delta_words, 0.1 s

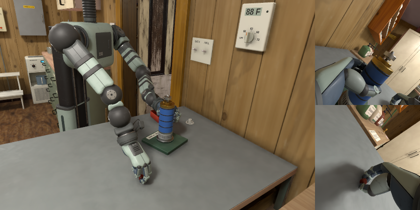R -33 458 533, 0 100 1, 66 0 -75, 12, tips 13 27 104, 20 52 105, 5 51 105, -9 36 47. L 53 345 764, -19 3 -98, -98 1 19, 52, tips 13 -6 104, 17 -71 105, 4 -71 105, -10 -70 102. Base. Camera 470, 2 37 93, 100 -4 0

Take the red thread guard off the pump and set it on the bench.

R right 1 up 11 away 1 tipaway 0 open 13t500492500i500509500m500507500r500500502 L right 1 tipaway 0 close 15t501480498i500510499m500505499r501503499 B500500500
